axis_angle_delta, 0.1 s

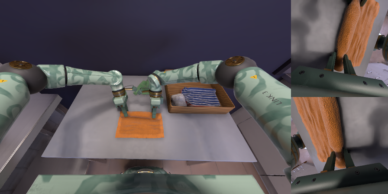R 425 -48 823, -46 3 -89, 89 -1 -46, 26. L 433 114 824, -45 -20 -87, -89 -1 46, 24. Base. Head 0 52. Camera 152 0 1339, 62 0 -79, 0 -100 0

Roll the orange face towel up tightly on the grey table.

right position: -0.3 0.0 -0.1; rotation: -0.05 1.00 0.06 0.4; gripper: 2.3
left position: -0.4 0.0 -0.2; rotation: -0.08 1.00 0.00 0.6; gripper: 1.9
base: 0.0 0.0 0.0
head: 0.1 0.0
